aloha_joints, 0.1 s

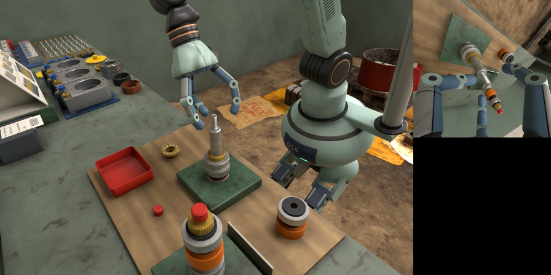R joints 5 8 87 29 78 -101, 466 73 1063, 1 46 -89, 2 89 46, 62, tips 0 -20 133, 42 24 147, -42 24 147. Torso joints 156. Base. Camera 734 474 1365, -43 -68 -60, -81 58 -7
[0.094, 0.137, 1.510, 0.504, 1.358, -1.768, 0.44, 0.000, -0.020, 0.133, 0.042, 0.024, 0.147, -0.042, 0.024, 0.147, 0.156, 0.000, 0.000, 0.000]

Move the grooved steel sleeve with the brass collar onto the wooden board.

[0.092, 0.163, 1.603, 0.518, 1.253, -1.825, 0.44, 0.000, -0.020, 0.133, 0.042, 0.024, 0.147, -0.042, 0.024, 0.147, 0.156, 0.000, 0.000, 0.000]
